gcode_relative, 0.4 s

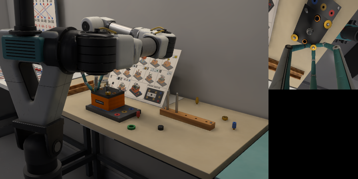R 495 74 108, 0 0 -100, -93 36 0, 17, tips 0 -15 199, 13 8 199, -12 8 199. Base. Camera -668 -609 532, 88 36 -31, 38 -92 -1

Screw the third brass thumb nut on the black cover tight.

G91 G1 X0.4 Y0.4 Z-0.4 A0.4 B0.1 C-45.7 S2.7
